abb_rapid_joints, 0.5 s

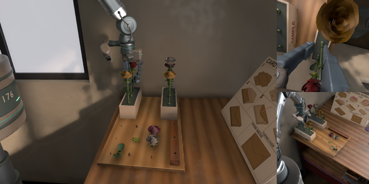R joints -17 55 91 0 34 -63, 608 181 970, 0 0 -100, -98 18 0, 26. Torso joints 378. Base. Camera 630 -675 1302, 2 91 -41, 100 -3 -4
MoveAbsJ [-17.3,54.7,90.5,0.3,34.4,-62.5], vmax, fine, tool0;
g_MoveTo 26.0;
Set_torso [377.5];
Set_base [0.0,0.0,0.0];

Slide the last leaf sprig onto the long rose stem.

MoveAbsJ [-17.7,49.3,93.1,0.2,37.0,-62.0], vmax, fine, tool0;
Set_base [0.1,0.0,0.0];
